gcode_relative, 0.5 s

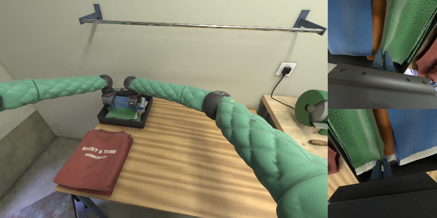R 900 190 859, 4 -1 -100, 99 -15 4, 7. L 919 350 857, 4 0 -100, -99 14 -4, 8. Base. Head 0 41. Camera 153 6 1532, 75 0 -67, 0 -100 0

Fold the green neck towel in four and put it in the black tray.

T1 G91 G1 X2.9 Y0.1 Z-2.6 A0.0 B0.0 C0.0 S6.5
T2 G91 G1 X2.8 Y0.2 Z-2.1 A0.0 B0.0 C0.0 S5.0
